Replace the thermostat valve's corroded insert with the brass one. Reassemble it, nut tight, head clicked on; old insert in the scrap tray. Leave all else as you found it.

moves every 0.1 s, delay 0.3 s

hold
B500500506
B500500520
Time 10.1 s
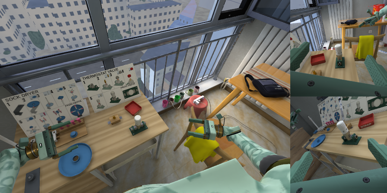C547 R563659341406517530534535587110e599602273 L420634318586506550546533418110e406606231

B500500534
B500500537
B500500527
hold
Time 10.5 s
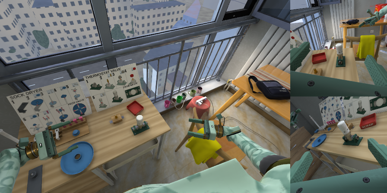C547 R563659341406517530534535587110e598602272 L420634318586507550546533418110e406606231

hold
hold
hold
hold
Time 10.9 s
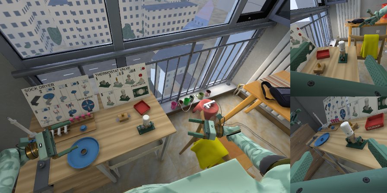C547 R563659341406517530534535587110e599602273 L420634318586506550546533418110e406606231

hold
R500499500 L500499500
Re503503496 Le499504498
hold
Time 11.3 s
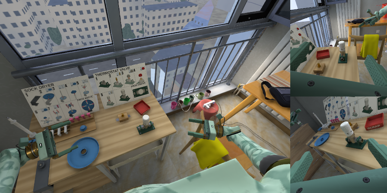C547 R563659341406517530534535587110e599602273 L420634318586506550546533418110e406606231

Re505507492 Le499509495
Re506508491 Le498510495
R500500499e508510490 Le497513494
Re508510490 Le497512494
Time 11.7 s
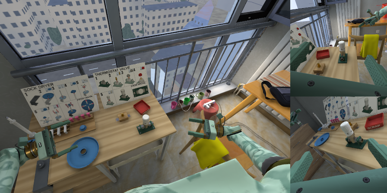C547 R563657341406517530534534587110e600602271 L420632318586507550546533418110e406606230

Re508511490 L500499499e497514494
Re508512490 Le497515494
Re508513490 Le496517494
Re509514489 Le495518494
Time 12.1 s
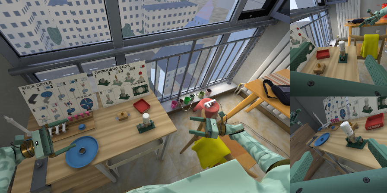C547 R564652340406517530534535587110e603601266 L420627317586507550546533417110e405606227

Re509515490 L500499500e494518494
Re509515490 Le494519495
Re509515491 Le494520495
Re509515491 Le494520496
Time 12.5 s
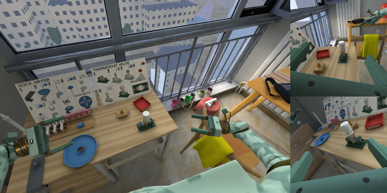C547 R564644339406517530534535587110e607598261 L420619316586507550546533417110e403605224

Re508515492 Le493519496
R500499499e507515493 Le493519497
Re507515493 Le493519497
Re507515494 Le493519498
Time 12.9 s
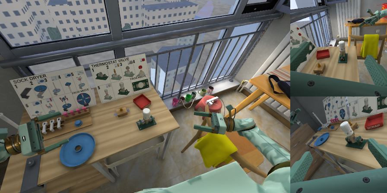C547 R564634338406517530535535587110e611595256 L421609315586507550545533417110e401604221

Re507515495 Le493519498
R501500500e506514495 Le492518498
Re506514496 Le492517499
Re505514496 Le492517500
